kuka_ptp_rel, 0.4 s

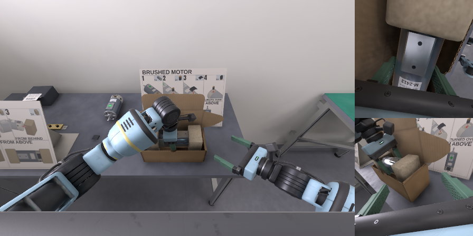R joints 20 61 -42 120 13 -2 -146, 423 -184 921, 67 70 -24, 72 -69 -1, 110. L joints 60 8 -54 86 38 -98 145, 495 17 873, 14 -9 -99, -99 -1 -14, 71. Torso joints 489. Base. Head 0 48. Camera 131 0 1411, 67 0 -74, 0 -100 0

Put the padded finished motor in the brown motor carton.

R: PTP_REL {A1 -0.06, A2 -0.08, A3 -0.05, A4 -0.10, A5 -0.04, A6 0.05, A7 -0.04}
L: PTP_REL {A1 -2.14, A2 -0.36, A3 -1.51, A4 -4.75, A5 -1.86, A6 5.71, A7 -1.81}
L: GRIP(61.0)
